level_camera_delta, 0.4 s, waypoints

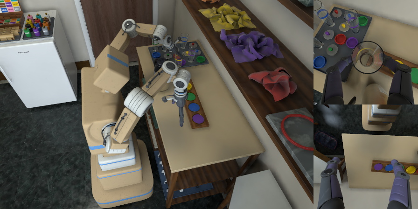R 122 898 690, 0 100 0, -22 0 97, 126, tips 0 -74 146, 0 74 147. L 178 1007 1306, 48 80 36, 59 1 -81, 58, tips 0 42 146, 0 -33 146. Base. Camera 1205, 1 77 64, 100 -2 0

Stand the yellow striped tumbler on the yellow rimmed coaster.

R500500499500500500500i500500500 L554520371500500500485t500482497i500525493 B500500500
